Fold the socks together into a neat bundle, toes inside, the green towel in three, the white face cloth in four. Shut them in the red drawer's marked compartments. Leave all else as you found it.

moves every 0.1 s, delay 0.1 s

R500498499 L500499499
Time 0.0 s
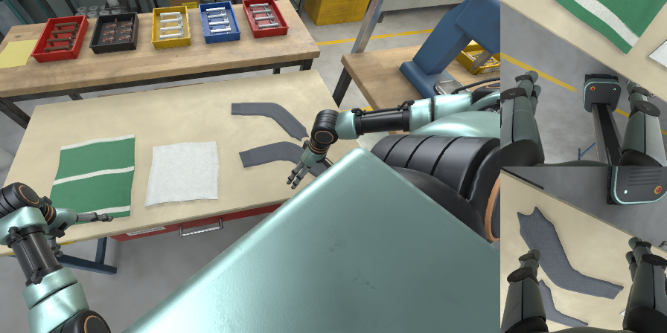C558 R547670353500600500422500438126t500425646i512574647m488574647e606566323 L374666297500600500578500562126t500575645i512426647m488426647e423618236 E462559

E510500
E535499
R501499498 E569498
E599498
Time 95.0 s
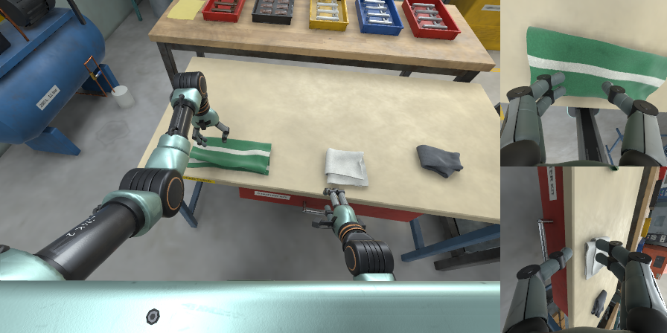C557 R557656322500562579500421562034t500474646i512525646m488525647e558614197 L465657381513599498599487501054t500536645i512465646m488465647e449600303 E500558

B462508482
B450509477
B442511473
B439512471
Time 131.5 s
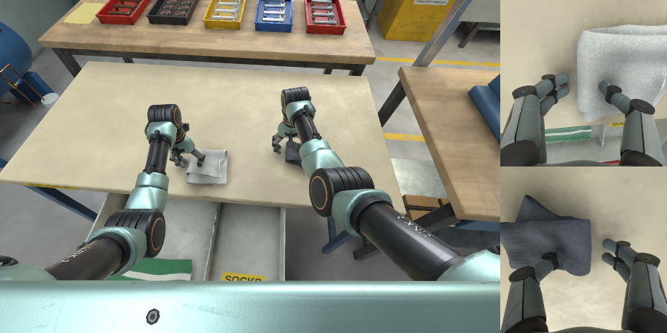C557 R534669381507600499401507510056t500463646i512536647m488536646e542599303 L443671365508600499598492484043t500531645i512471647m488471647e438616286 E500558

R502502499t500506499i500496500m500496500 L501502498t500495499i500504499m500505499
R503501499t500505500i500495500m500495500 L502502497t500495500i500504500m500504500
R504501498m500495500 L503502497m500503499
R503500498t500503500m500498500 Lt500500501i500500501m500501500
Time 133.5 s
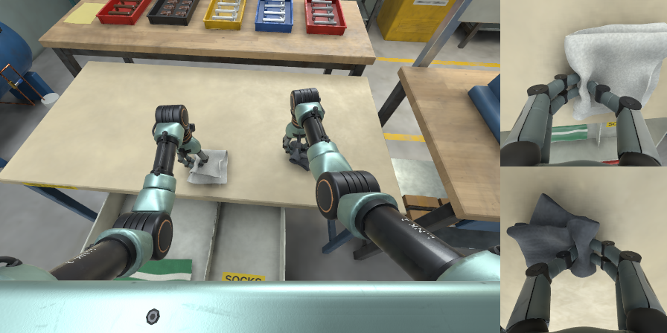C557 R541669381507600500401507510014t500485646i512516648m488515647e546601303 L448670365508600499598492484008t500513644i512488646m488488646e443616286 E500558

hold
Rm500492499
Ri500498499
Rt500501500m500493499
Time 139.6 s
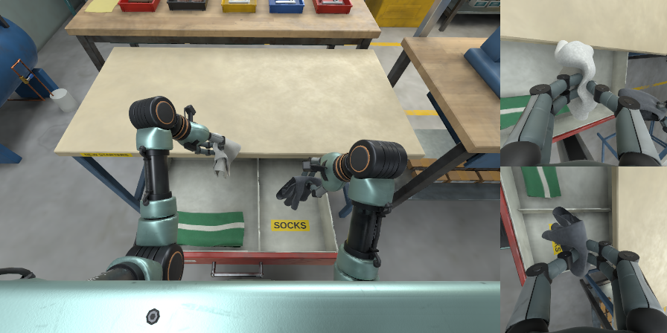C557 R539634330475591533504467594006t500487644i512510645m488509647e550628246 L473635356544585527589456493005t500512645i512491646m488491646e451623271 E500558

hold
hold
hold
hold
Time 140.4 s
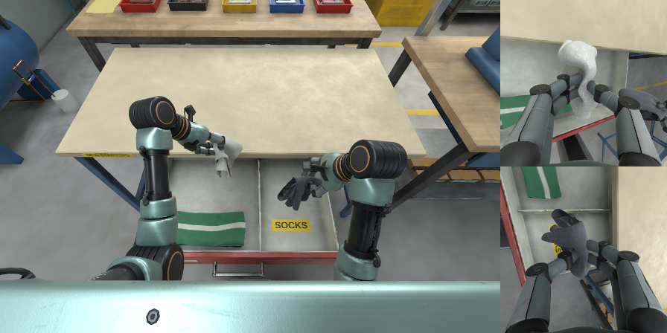C557 R538635330474591533504466594006t500487644i512510645m488509647e547628246 L472635356544586527590456493005t500512645i512491646m488491646e449623271 E500558

hold
hold
hold
R500516497497500500500 L500516500499500500500
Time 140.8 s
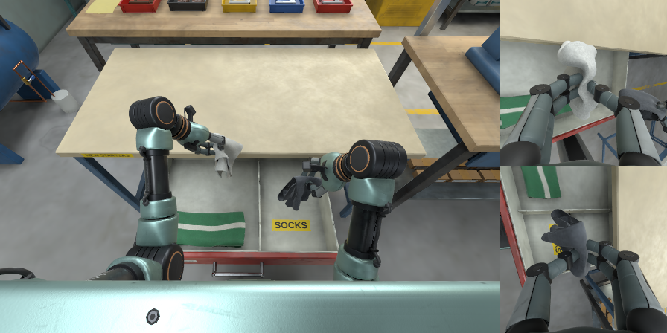C557 R538635330474591533504467594006t500487644i512510645m488509647e547628246 L472635356544586527590456493005t500512645i512491646m488491646e449623271 E500558

R500534495494500499500 L500534501498500501500
R500551493492499498500 L500551502497500502500
R500558492491499498500 L500558503498500503500
R500566491490499497500 L500565503497500504500
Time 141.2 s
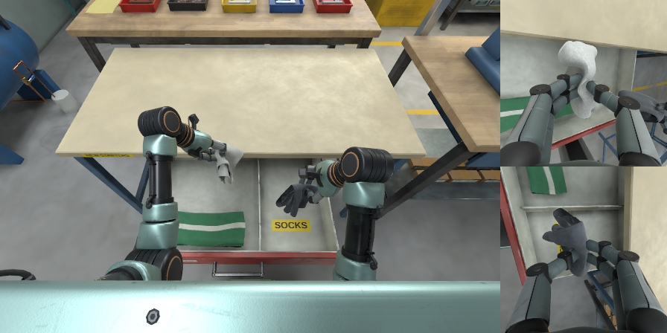C557 R538647329475593527504473596006t500487644i512510645m488509647e548628242 L472647357543587524590457495005t500512645i512491646m488491646e448624268 E500558

R500564492490499497500 L500564503497500505500
R500559494492500497500 L498559502498500505500
R500552498496500497500i500491496 L496552502499500504500
R500545504501500497500 L490545501
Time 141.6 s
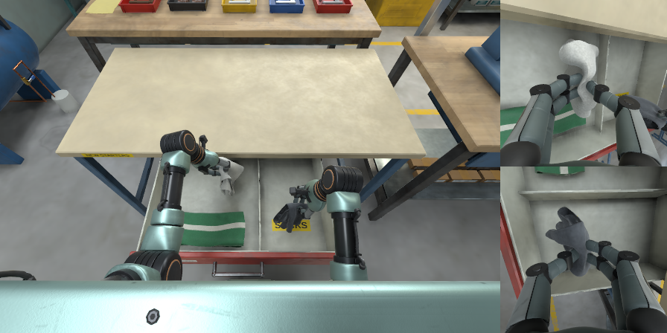C557 R538674326479597513501487599006t500487644i512510645m488509647e548628239 L472674359537591520593463496005t500512645i512491646m488490646e448624267 E500558

R499537510505501497500 L485537500
R499530515507501497500 L479532499
R499527518509501498500 L475528499501500498500
R500522521509501498500 L472524499501500497500
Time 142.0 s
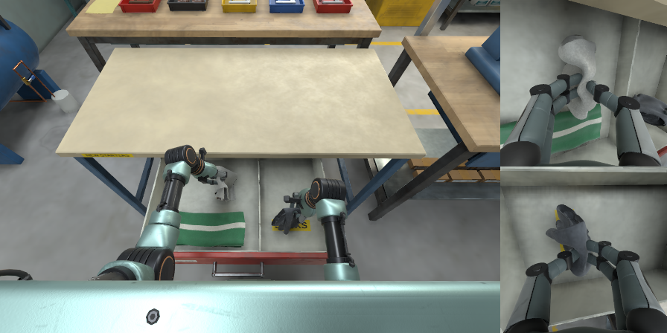C557 R538691330483597517501483599006t500487644i512510645m488509647e548628240 L466691359536591520593464496005t500512645i512491646m488490646e443624269 E500558

R501518522509501498500 L471520499500500497500
R500515523509501499500 L469519499500500497500
R500515522508501499500 L469517500501500497500
R500514521508501500500 L471515499501500497500
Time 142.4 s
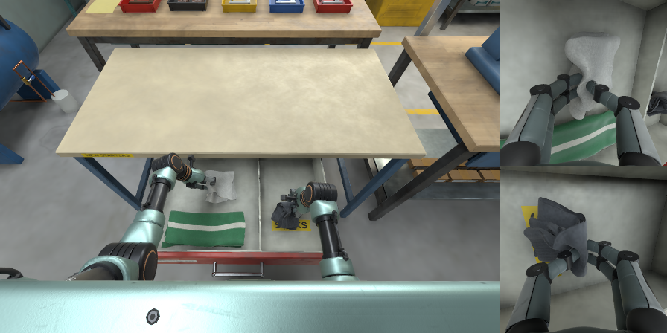C557 R538699339485595529502471596005t500487644i512510645m488509647e548628244 L454700359540590520592460496005t500512645i512491646m488490646e434623272 E500558

R501512520508501500500 L474512499500500497500
R501508515506501500500t500507497i500497498m500493496 L480508499t500492495i500504497m500504497
R500504511504500500500t500495500i500508501m500507499 L485505499500500499500t500504499i500493500m500493500
R500501507t500486501i500514501m500515499 L491502499t500513501i500485501m500486501
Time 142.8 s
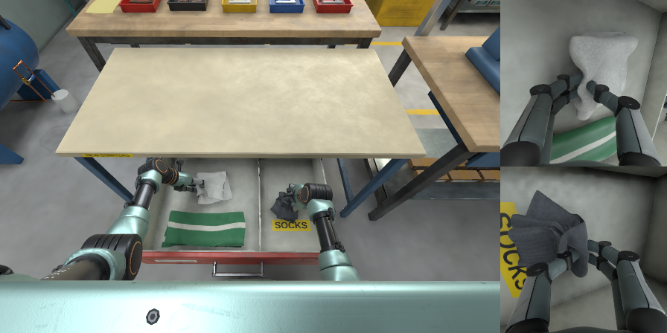C557 R538704348486591538503462592006t500487644i512511645m488510647e549628249 L444706359543588520590457496005t500513645i512491646m488490646e427621275 E500558

R500499504t500485502i500514501m500516500 L495499500t500514501i500485501m500485501
R500498502t500487501m500512500 L498498499t500511501
R500497502t500491501i500504500m500505500 L498498499t500504500m500496500
R500497502 L498498499i500499500
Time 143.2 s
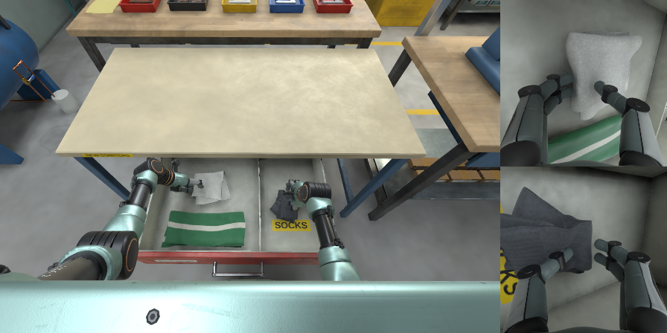C557 R538705350486591540503460592034t500474645i512525647m488525647e549628251 L441707359544588520590456496033t500526645i512476647m488476647e425620276 E500558

R500496501t500494500i500502500m500502500 L497497499
R500494501t500496500 L496496499
R501489500 L494494499
R501479498500500501500t500499500 L490489499501501500500
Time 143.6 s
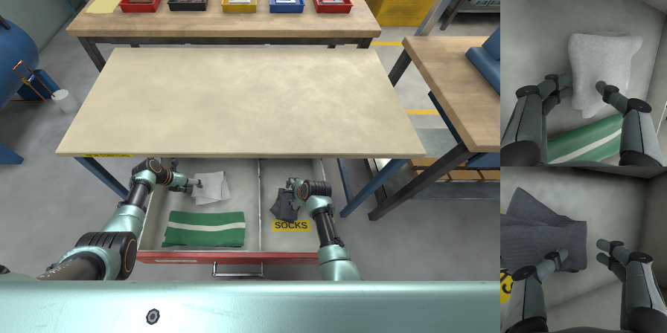C557 R538703351486591539503460592043t500467645i512527647m488527647e549628251 L439706359544588520590456496035t500527645i512475647m488475647e424620276 E500558

R500468495t500503500 L486483498501502500500
R500462489500500502500t500504500 L488474495504506504500
R500460483500500502500t500504500 L493465490508510508500
R501463477500499503500 L501459486511515511500
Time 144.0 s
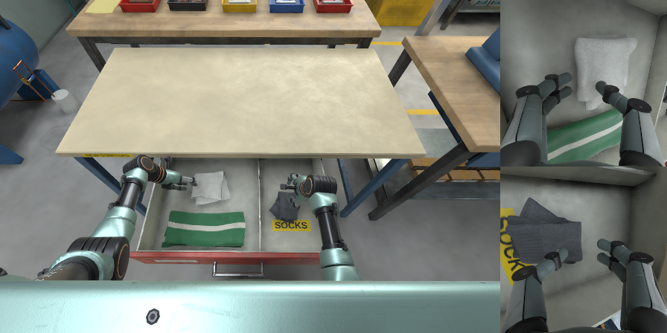C557 R538692349484590540503460592043t500468646i512528647m488528647e548628247 L435699358542588521591458491035t500527645i512475647m488475647e421621272 E500558

R501466475500499503500 L504456484513519513500
R501468474499499503500 L506455484513521514500
R501465472499499504500 L506451482513522516500
R501464471499499504500 L506450483513523517500
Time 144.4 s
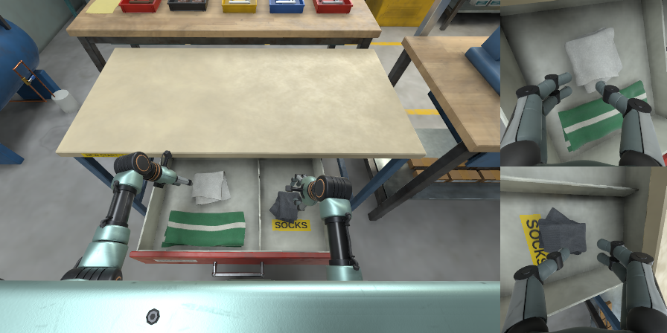C557 R538677340480590539504461592041t500470646i512528647m488528647e548628237 L435682353532591527591479463035t500527645i512475647m488475647e419625258 E500558

R501468475499499503500 L506457484511520515500
R500477482500500502500 L505469488507514511500
R500488491 L502484494503507506500
L501495499501503502500
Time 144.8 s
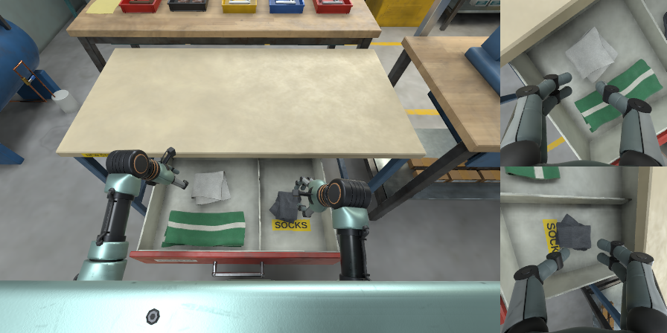C557 R538665330476589539505461592041t500470646i512528647m488528647e549627230 L437665347521592534579504439035t500527645i512475647m488475647e421627250 E500558

R500500500
L500499500
hold
hold
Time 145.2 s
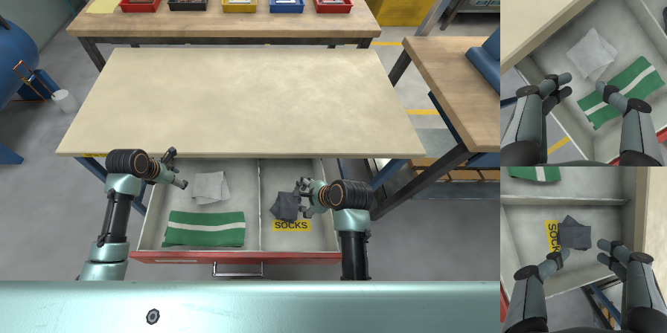C557 R538664329476589538505462592041t500470646i512528647m488528647e549627229 L437664347520592534577506437035t500527645i512475647m488475647e422627249 E500558

hold
hold
L501500490502504502500t500502500i500497500m500497500
L502501479503508505500
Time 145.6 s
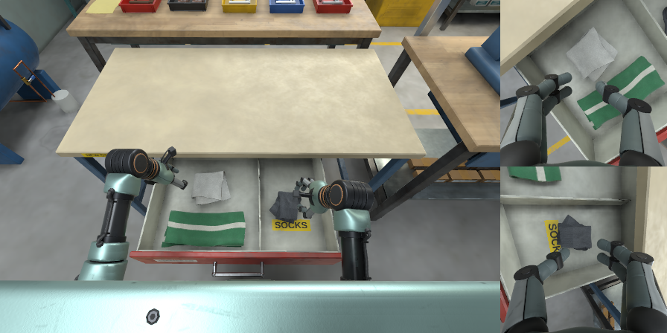C557 R538664329476589538505462592041t500470646i512528647m488528647e549627229 L437664347520592534577506437035t500527645i512475647m488475647e422627249 E500558

L502503468505511508500t500502500
L503504463506513509500
L503505460506515510500
L503505459506516511500
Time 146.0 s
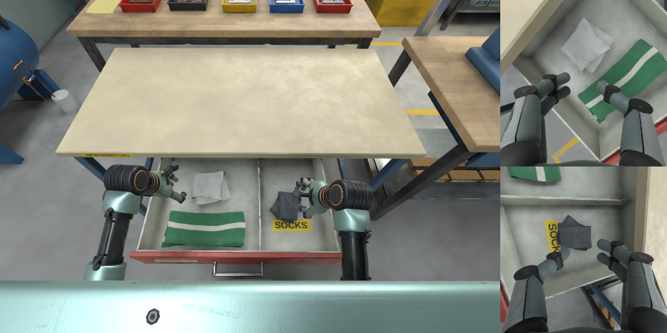C557 R538664329476589538505462592041t500470646i512528647m488528647e549627229 L438665336517591537566518427040t500529645i512472647m488472647e422627236 E500558

L503505459505516512500
L504505458505516512500
L504505459504516511500
L503505459504515511500
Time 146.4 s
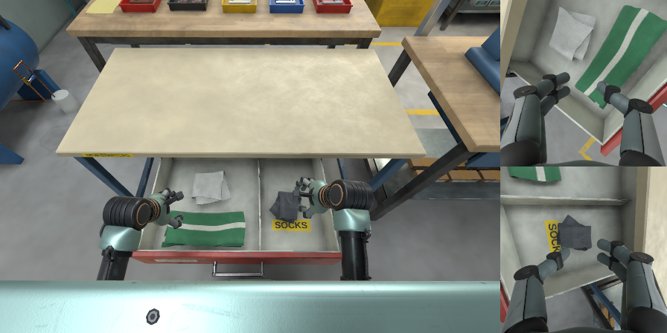C557 R538664329476589538505462592041t500470646i512528647m488528647e549627229 L439668319511591541544533416040t500529645i512472647m488472647e427623216 E500558

L503506458504516512500
L503506456503516512500
L503507453502515510500
L502510449501514509500
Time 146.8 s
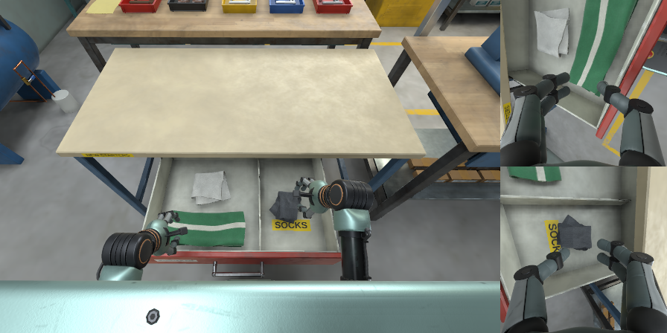C557 R538664330476589538505462592041t500470646i512528647m488528647e549627229 L440670302505590544518542411040t500529645i512472647m488472647e435614197 E500558

L501513447499509505500
L500517450499505502500
L500529461501502500500
L500541476503500500500
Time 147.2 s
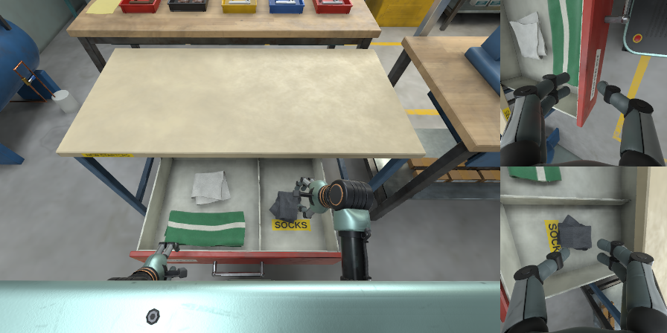C557 R538664330476589539505461592041t500470646i512528647m488528647e549627229 L440675281504590543501543410040t500529645i512472647m488472647e437599181 E500558

L500549489506500500500
L500549497508500501500
L500548500509499501500
L501544501508499501500
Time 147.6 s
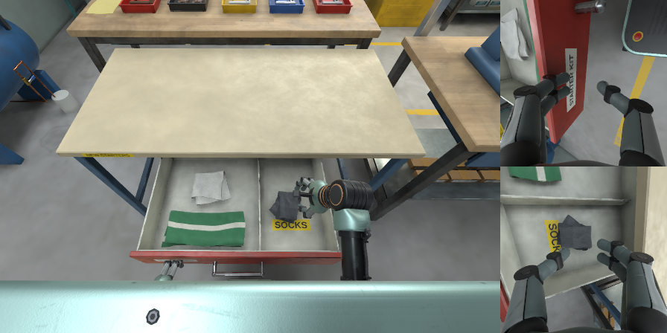C557 R538664330476589539505462592041t500470646i512528647m488528647e549627229 L440694275504587550501550413040t500529645i512472647m488472647e438599180 E500558

L501534507506500501500
L500522515504500501500
L500511521503499501500
L500504525503499501500
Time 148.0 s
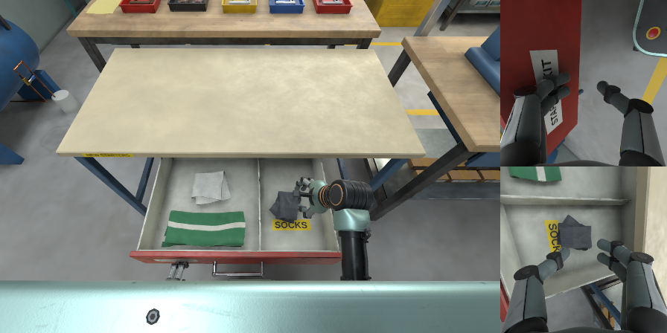C557 R538664330476589539505461592041t500470646i512528647m488528647e549627229 L441709278502582558500558418040t500529645i512472647m488472647e439606187 E500558

L500500533503500501500
L500499540503500500500
L500499548503500500500m500497500
L500499556504500501500i500497500
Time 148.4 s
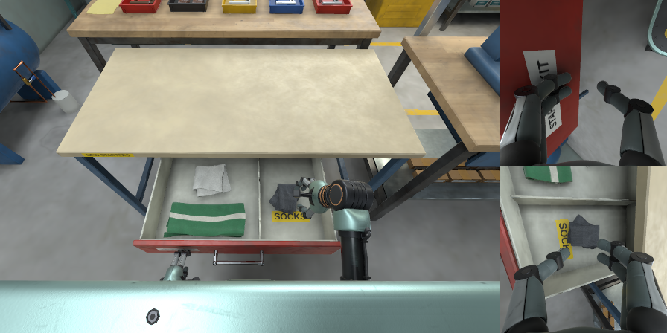C557 R538664330476589539505461592041t500470646i512528647m488528647e549627230 L440710290501579562500562421038t500529645i512474646m488474646e440612194 E500558

L500498560504500501500m500496501
L500498560504500500500i500496501
L501498559504500500500m500495501
L500498559503500500500i500495501
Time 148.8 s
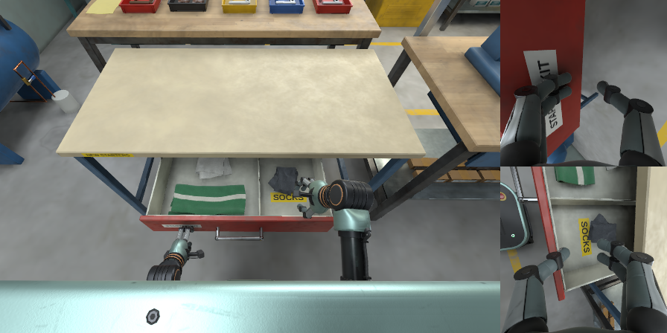C557 R538664330476589539505461592041t500470646i512528647m488528647e549627229 L440710312501575566500566425038t500529645i512474646m488474646e440621208 E500558

L500497559503499500500m500495501
L500497559504499500500
L500497559504500500500
L500497559503500500500i500496500
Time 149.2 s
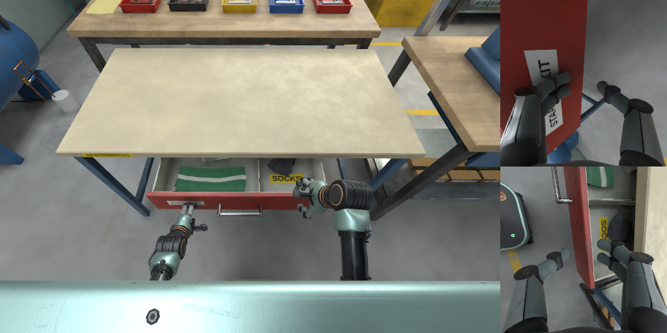C557 R538664330476589539505461592041t500470646i512528647m488528647e549627229 L440710335500572570500570428039t500529645i512473647m488473647e440627226 E500558

L500497560503500500500m500495500
L500497559503500500500
L500497554503500500500i500495501m500494501
L500496548503500501500
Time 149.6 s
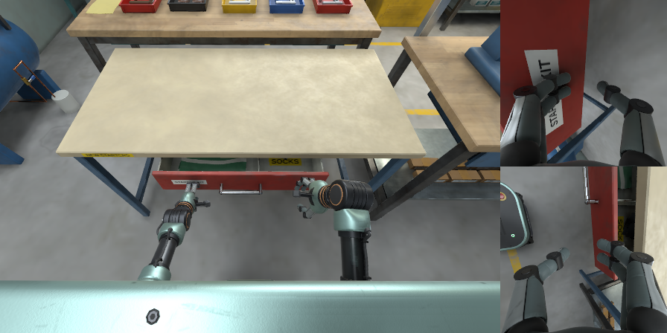C557 R538664330476589539505461592041t500470646i512528647m488528647e549627229 L441711358501568573500573432039t500529645i512473646m488473646e440629247 E500558

L500496539i500495501
L500496528502500500500i500495501
L500497515
hold
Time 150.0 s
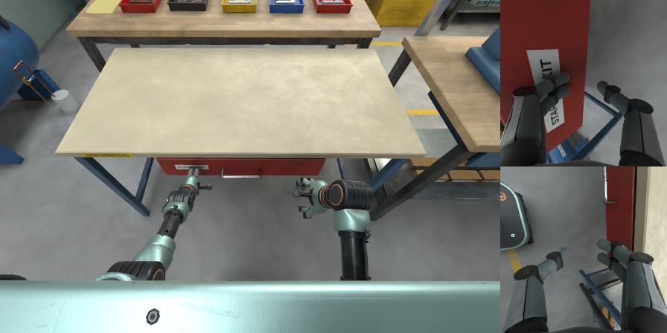C557 R538664329476589538505462592041t500470646i512528647m488528647e549627229 L441710373500566575500575434041t500529645i512471647m488471647e440626264 E500558

hold
hold
Li500498500m500497500
L500499501
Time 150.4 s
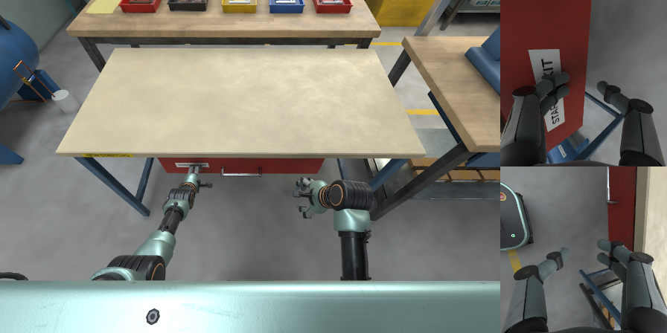C557 R538664329476589539505462592041t500470646i512528647m488528647e549627229 L440710375500566575500575434041t500529645i512470647m488470647e440625266 E500558

L500499502m500498500
L500499502i500499501
L500499503m500498501
hold
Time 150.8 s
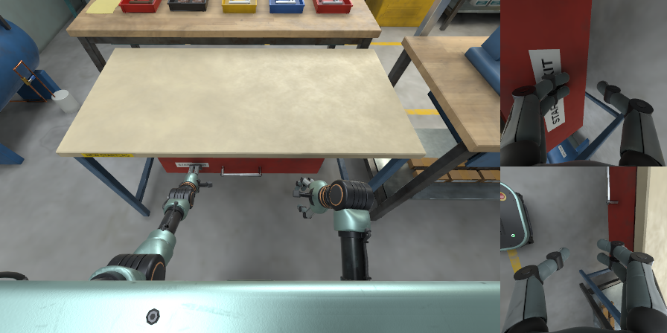C557 R538664329476589539505462592041t500470646i512528647m488528647e549627229 L440710375500566575500575434041t500529645i512471647m488471646e440625266 E500558

L500499503
L500499503m500499500
L500499503i500499500
L500499503
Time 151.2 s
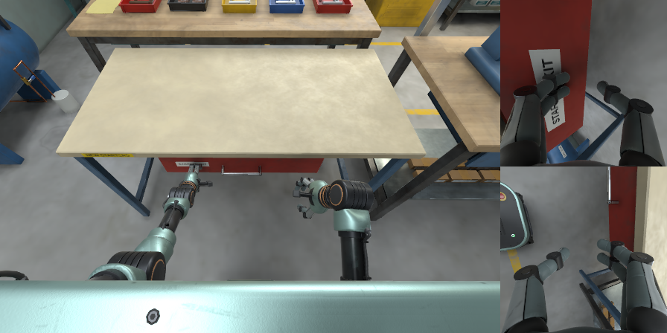C557 R538664329476589539505462592041t500470646i512528647m488528647e549627229 L440710376500566576500576434040t500529645i512472647m488471647e440625268 E500558

L500500502
L500500502m500498501
L500500502
L500499503
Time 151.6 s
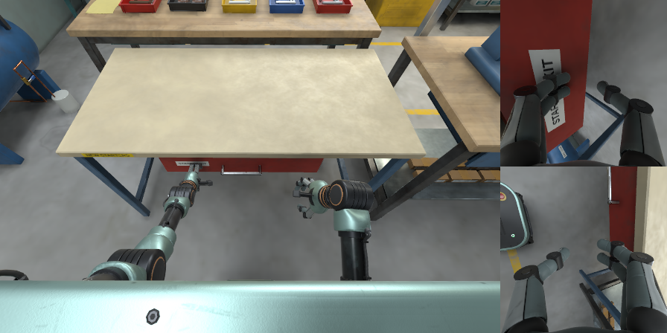C557 R538664329476589539505462592041t500470646i512528647m488528647e549627229 L440710377500566576500576434040t500529645i512472647m488472646e440624269 E500558

L500499503
L500499503
L500499499
Li500497501
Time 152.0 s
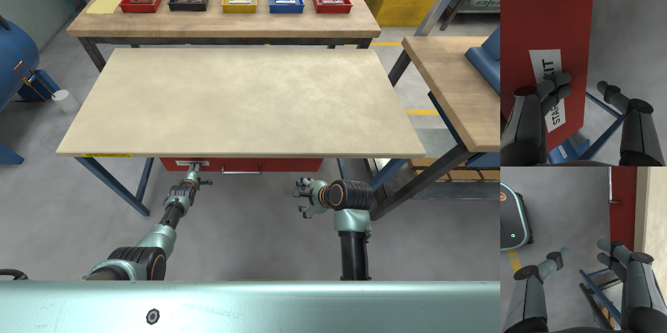C557 R538664329476589539505461592041t500470646i512528647m488528647e549627229 L440710378500565576500576435039t500529645i512473646m488473646e440624270 E500558

hold
L500499500
hold
hold
L500498490
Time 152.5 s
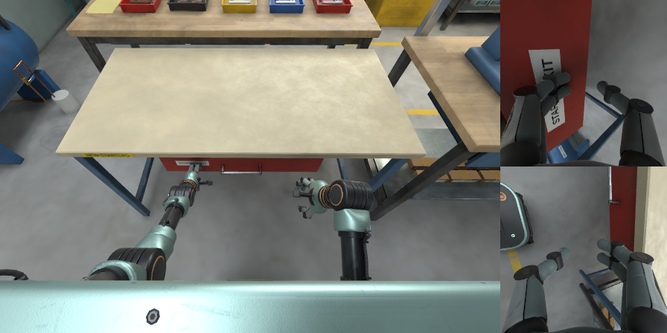C557 R538664329476589539505462592041t500470646i512528647m488528647e549627229 L440710378500566575500575434040t500529645i512472647m488472647e440624269 E500558

L500497479m500497500
L500495464i500499500m500499500
L500490456i500501499m500501499
L500487450
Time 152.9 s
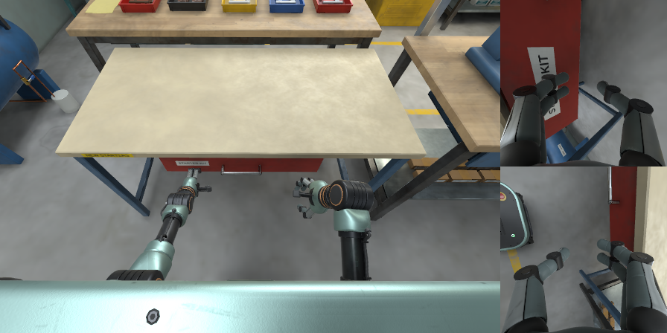C557 R538664329476589538505462592041t500470646i512528647m488528647e549627228 L440708368500566575500575434042t500529645i512470647m488470647e440627259 E500558

L500483451m500502500
L500482459i500501500
L500483468
L500489481
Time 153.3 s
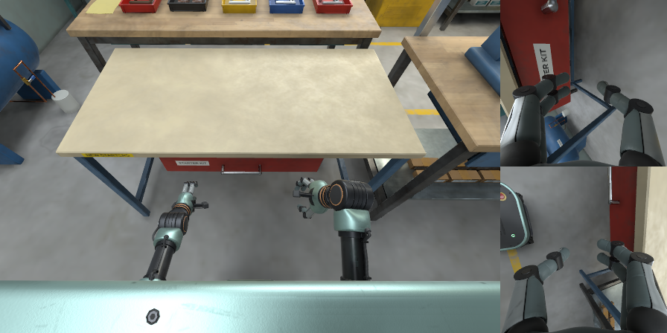C557 R538664329476589539505462592041t500470646i512528647m488528647e549627229 L440701350500566575500575434040t500529645i512472646m488472647e440628236 E500558

hold
L500499499
hold
hold
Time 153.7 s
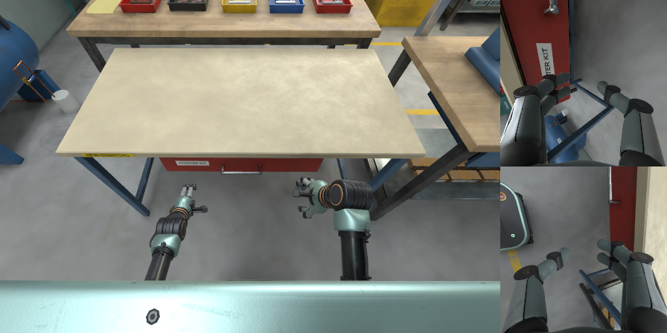C557 R538664329476589538505462592041t500470646i512528647m488528647e549627229 L440700346500566575500575434040t500529645i512472646m488472647e440628230 E500558

hold
hold
L500500499
hold
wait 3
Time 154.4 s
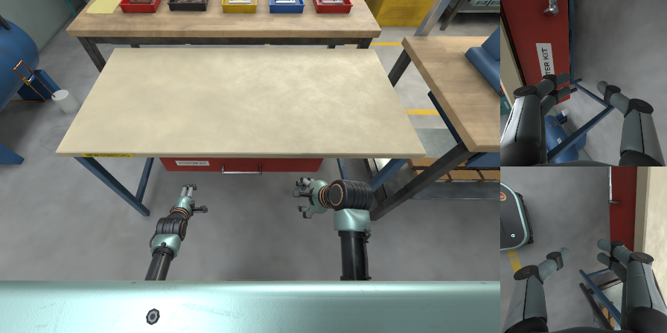C557 R538664329476589538505462592041t500470646i512528647m488528647e549627229 L440700347500566575500575434040t500529645i512472646m488472647e440628230 E500558

hold
hold
hold
hold
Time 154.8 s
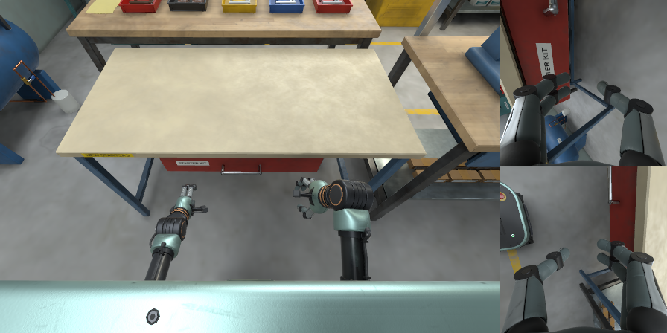C557 R538664329476589538505462592041t500470646i512528647m488528647e549627229 L440700347500566575500575434040t500529645i512472646m488472647e440628230 E500558

hold
hold
hold
hold
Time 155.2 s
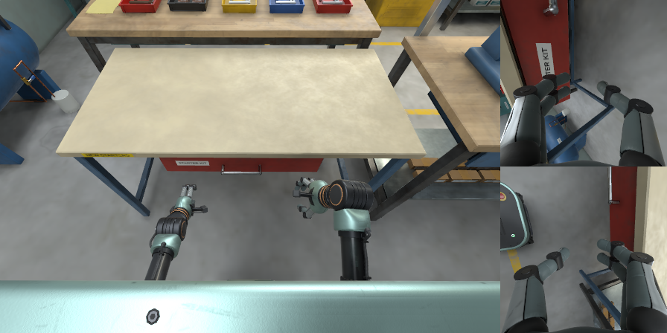C557 R538664329476589538505462592041t500470646i512528647m488528647e549627229 L440700347500566575500575434040t500529645i512472646m488472647e440628230 E500558

done
